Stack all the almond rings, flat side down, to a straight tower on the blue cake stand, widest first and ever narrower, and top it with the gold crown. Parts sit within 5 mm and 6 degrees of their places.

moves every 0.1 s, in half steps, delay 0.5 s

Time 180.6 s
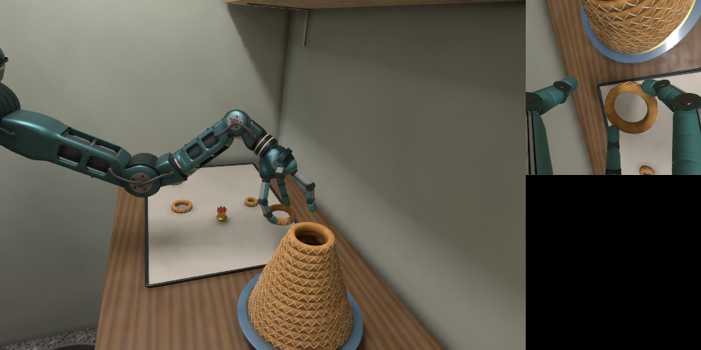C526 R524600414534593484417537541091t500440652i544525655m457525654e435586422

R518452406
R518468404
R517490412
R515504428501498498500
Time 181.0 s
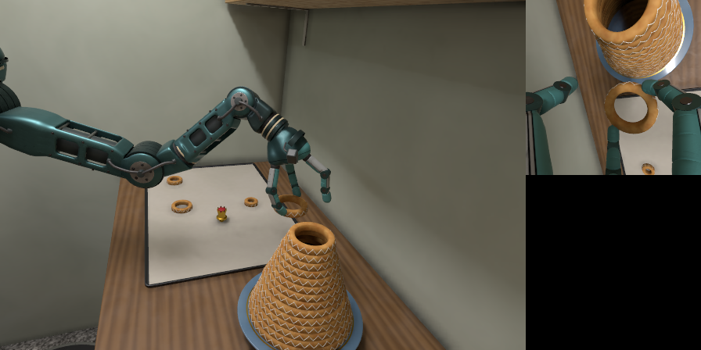C526 R527584398533593483417537542091t500440652i544525655m457525654e440573413

R509516452
R504518474
R502514490
hold
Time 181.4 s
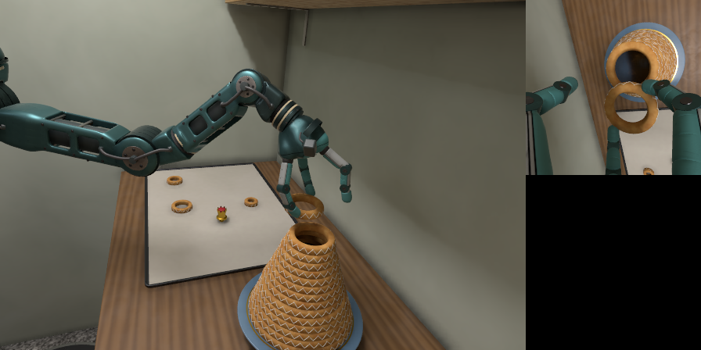C526 R531575381533593483417537542091t500440652i544525655m457525654e442564404

hold
R499500502
hold
hold
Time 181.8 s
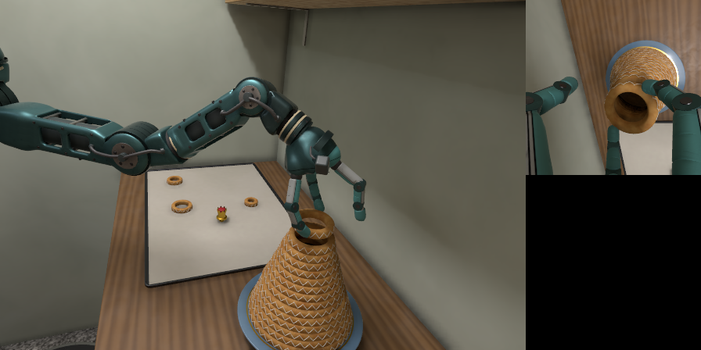C526 R533578369534593484417537541091t500440652i544525655m457525654e441561397

R500506500
R500512500499500502500
R497514501
R497510501
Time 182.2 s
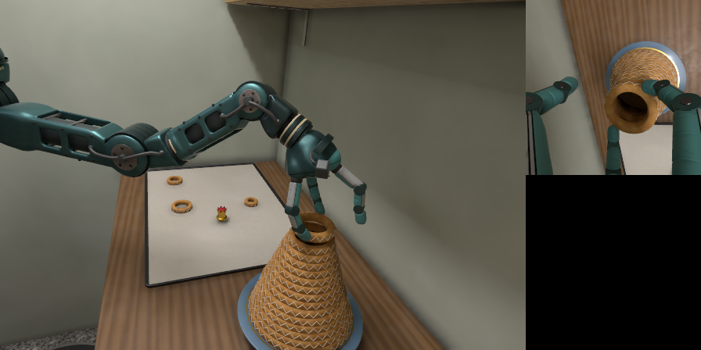C526 R533578369534593484417538541091t500440652i544525655m457525654e441561397

hold
R500502500
hold
hold
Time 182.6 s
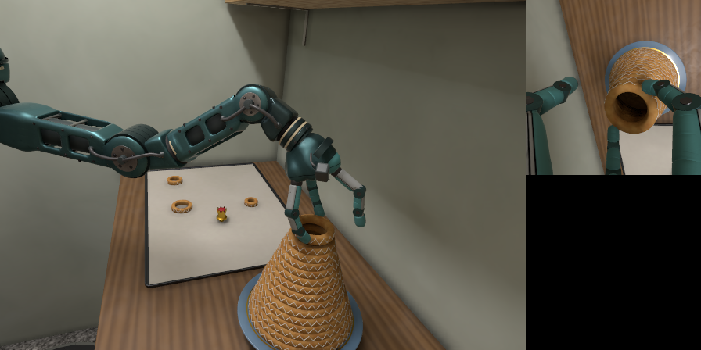C526 R533580369533593484417537541091t500440652i544525655m457525654e441562397

Ri494497500m506497500
Ri498499500m502499500
Rt500499500i501500500m499500500
Rt500498500i501501500m499501500
Rt500497500i502501500m498501500
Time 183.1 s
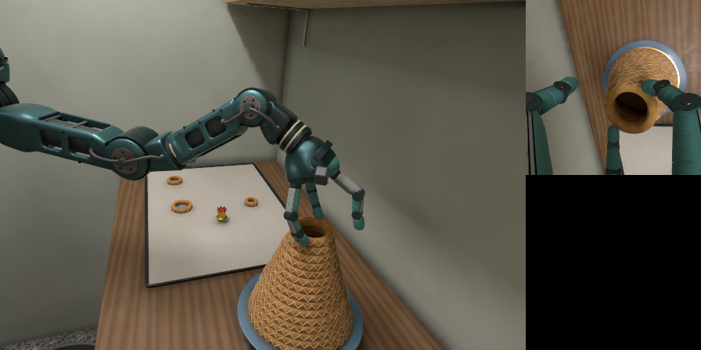C526 R533581369533593484417537541091t500440652i544525655m457525654e441563397

R500498500t500497500i502501500m498501500
R499480502i503502500m497501500
R495464507t500501500i504503499m495503499
R478466526t500503500i504502499m495503499
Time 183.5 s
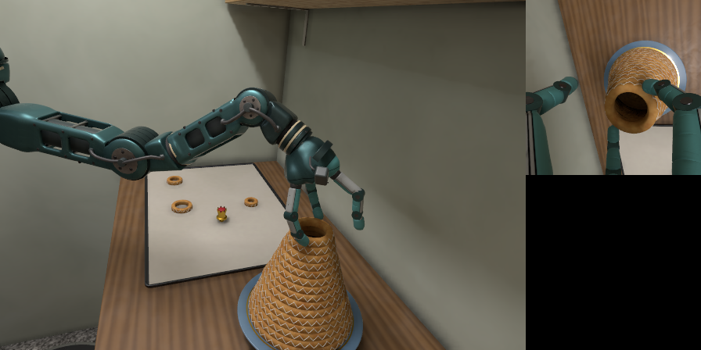C526 R533581369533593484417537541094t500439652i545526655m455526654e441563397

R460482550i503502498
R444508572500498500500m498501499
R435526583500496500500t500501500m499501499
R431536588
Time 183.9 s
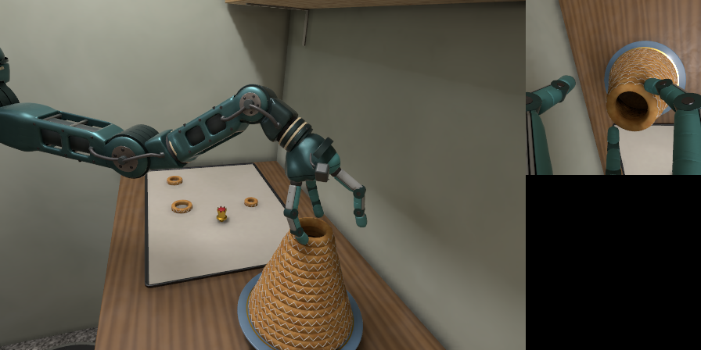C526 R533579369533593484417537541099t500436652i548527655m453527654e441562397

R429536587499498502500
R431536588
R431536588501496503500i501500500
R432538586501496503500
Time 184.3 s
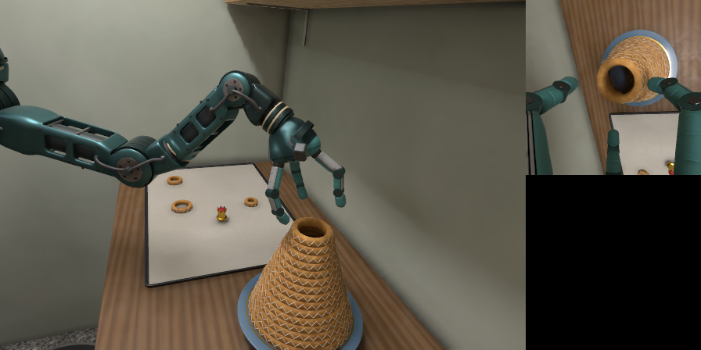C526 R522577382534593484416538540103t500439652i551529653m449530653e439575404

R432540586499496502500
R432542586499496502500
R432542586501494503500
R432542585501494503500
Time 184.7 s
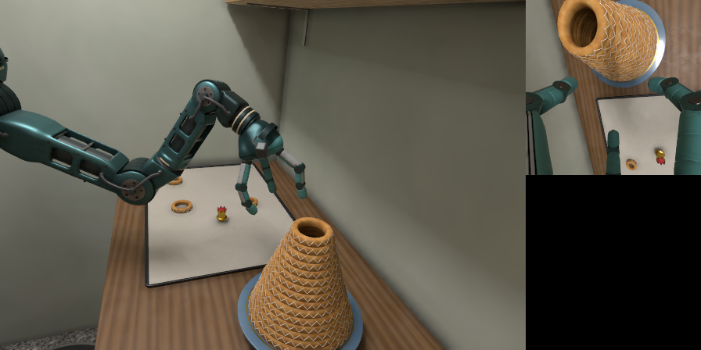C526 R510584398535592484416538539103t500440652i551530653m448530653e435587412

R432544585499492502500
R433546583499492502500
R432546584501492503500
R433546583502490501500
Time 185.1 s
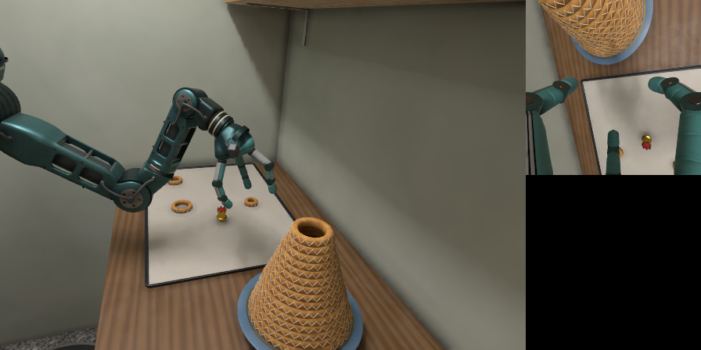C526 R494593418535593486415538535103t500440652i552530653m448530653e424602426

R436548582500490500500
R434550581499488502500
R436550580499488502500
R436550580502488501500
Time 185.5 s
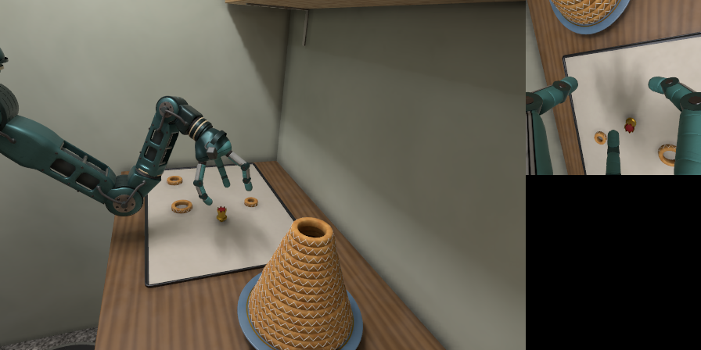C526 R482601433535593487413538531103t500440652i552530653m448530653e416609433

R436550580502488501500
R437550578500488500500
R438548576499488502500
R446546566499490502500
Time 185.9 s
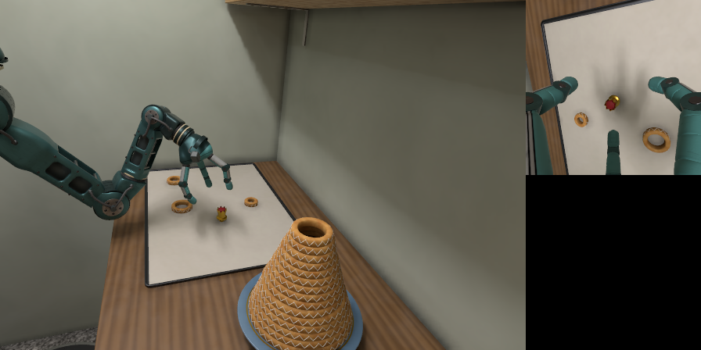C526 R468611450536593490411537524103t500440652i552530653m448530653e402618440

R456540553502492501500
R473536534
R485530520
R494518508
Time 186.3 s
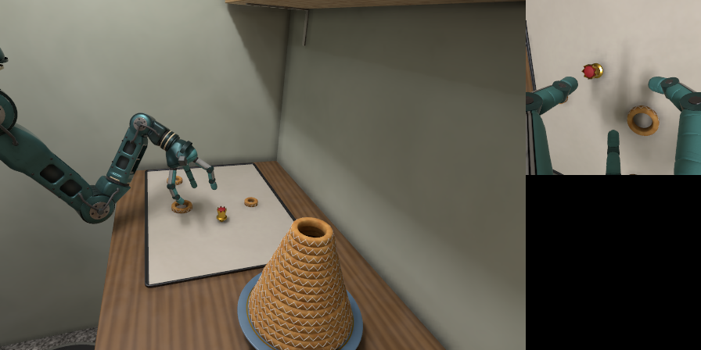C526 R453622469537593493409538516103t500440652i552530653m448530653e386625443

R499506502499498502500
hold
hold
R498510499t500503500i498499500m502499500
